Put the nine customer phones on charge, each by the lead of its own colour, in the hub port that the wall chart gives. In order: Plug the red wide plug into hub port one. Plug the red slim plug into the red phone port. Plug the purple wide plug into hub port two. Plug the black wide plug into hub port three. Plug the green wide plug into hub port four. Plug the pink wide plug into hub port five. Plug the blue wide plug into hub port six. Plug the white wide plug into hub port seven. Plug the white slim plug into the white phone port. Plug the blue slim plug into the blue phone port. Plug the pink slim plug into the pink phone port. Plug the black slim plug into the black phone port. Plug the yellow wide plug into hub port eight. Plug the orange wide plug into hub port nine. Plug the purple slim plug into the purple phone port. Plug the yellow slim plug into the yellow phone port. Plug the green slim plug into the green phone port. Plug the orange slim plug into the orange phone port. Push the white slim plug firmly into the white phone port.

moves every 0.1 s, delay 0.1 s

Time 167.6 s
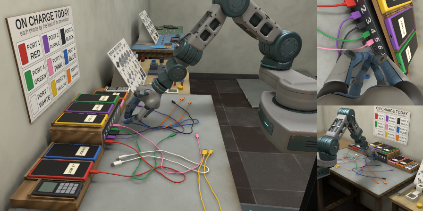C525 R470617480434575503482481597012t500480658i507500659m500511660r491500659e558512484

R486501501495505493500
R486501502494505494500
R490500501496503496500
R493499501
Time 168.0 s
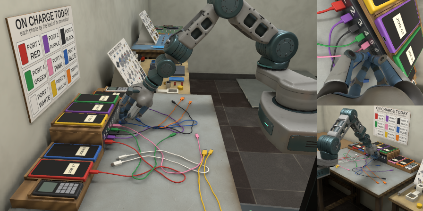C525 R465618481440580501488489599012t500480658i507500659m500511660r491500659e553513486

R496499499
R498500501
R498500501
hold
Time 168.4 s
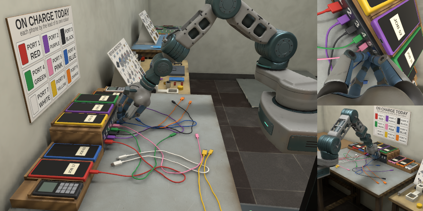C525 R463618481441581501488490599012t500480658i507500659m500511660r491500659e552514486

R498500500
R498500500t500517492i474500483m500472482r525500484
R497500500t500519490i471500480m500468479r528500481
Rt500522488i467500476m500465475r531500477
R497499500500501501500t500524487i464500473m500462472r534500474
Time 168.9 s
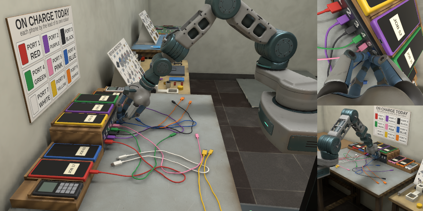C525 R463618481441581501488490599011t500480658i507500659m500510660r492500659e551514486

Rt500526484i462500469m500459468r537500470
Rt500527483i460500467m500458466r539500468
hold
Ri461500467
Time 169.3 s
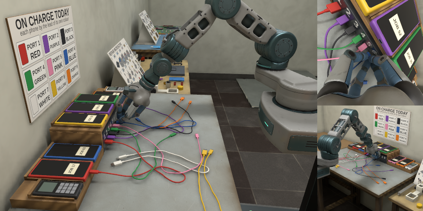C525 R463618481441581501488490599011t500480658i507500659m500510660r492500659e551514486

hold
R496500500
hold
hold
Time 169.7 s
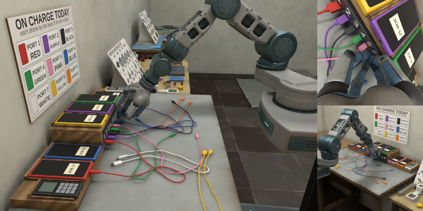C525 R463618481441581501488490599011t500480658i506500659m500510660r492500659e551514486

R495499500
hold
R494499500
R493499500
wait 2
R495499500
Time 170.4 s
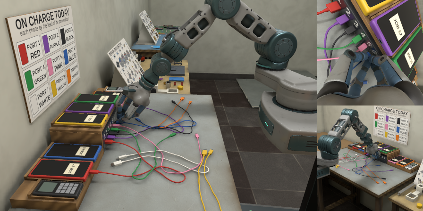C525 R463618481442581501488490599011t500480658i506500659m500510660r492500659e551514486

R498499500
R498499499502500501500
R498499499504500501500
R498499498505500501500
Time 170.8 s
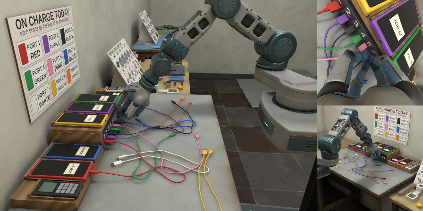C525 R463618481442581503488488599011t500480658i506500659m500510660r492500659e551514486

R497499498505501501500
hold
R496500499
R495500500
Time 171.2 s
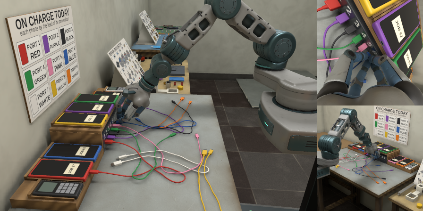C525 R463617480442581507489483598011t500480658i506500659m500510660r492500659e551514483

R494499500
R493499500
R493499500500500501500
hold
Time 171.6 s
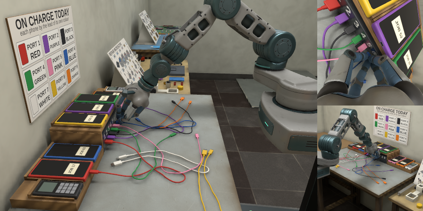C525 R462618480442581507488483598011t500480658i506500659m500510660r492500659e550514483

hold
R492499500
R491499500
hold
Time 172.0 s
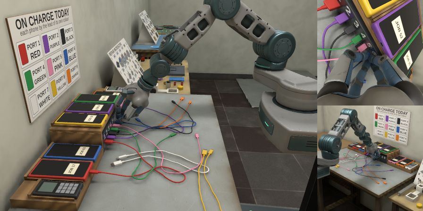C525 R462618481443582507488483598011t500480658i506500659m500510660r492500659e550514483

hold
hold
R497499500
R498499500t500527484i462500468m500458467r538500469
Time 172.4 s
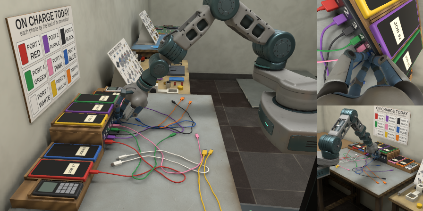C525 R461617481442581507488483598011t500480658i506500659m500510660r492500659e549514483

R499499499500500502500t500521489i472500478m500469477r528500479
R498498499500500503500t500509496i496500493m500492491r505500493
R498497498500500505500t500500499i514500499m500509497r489500498
R499496498501500507500t500499499i514500499m500511498r486500499
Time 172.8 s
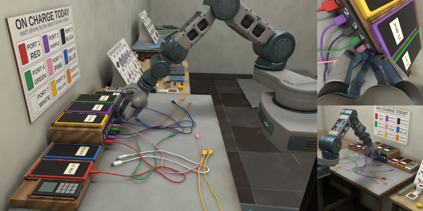C525 R461617480440580507488482598013t500480658i508500657m500511658r490500658e550514483

R500495499501500508500t500498500i515500501r486500500
R500493498500500507500i515500502
R503492498500500505500i514500503r498500500
R507489498i514500504r501500501
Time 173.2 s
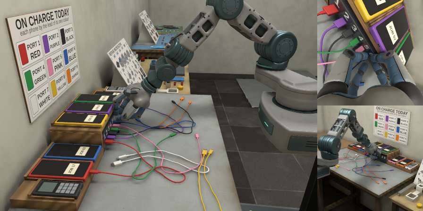C525 R461615480432573508490481598024t500478657i516500655m500521657r477500657e552514482

R511486499i512500504
R513484500
R510489500t500501500i500500501
Ri494500499
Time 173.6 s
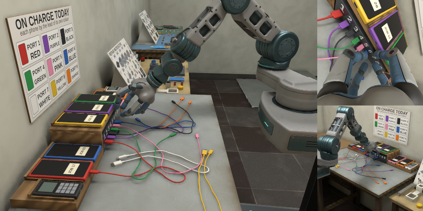C525 R466609479431572508490480598025t500478658i529500659m500522657r478500658e557509482

Ri493500499
Ri495500499
R501498499i498500499r501500500
R504490493501497500500i498500500m500499500
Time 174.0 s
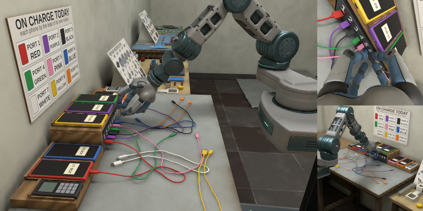C525 R466609479432572508490480598024t500479658i523500658m500522657r478500658e558508482

R509480486502494500500
R514471479504491501500
R516468474505488501500i499500500
R516474468505486502500e525485497
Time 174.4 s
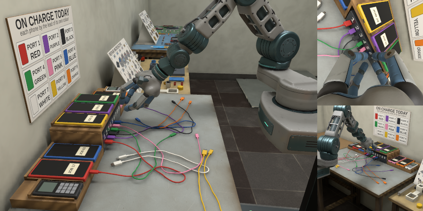C525 R471599472430571504481476595023t500479658i521500658m500521657r479500658e564503481

R514483465505485502500e519492495
R512493465505484502500
R510501465505483503500
R508508465504483504500
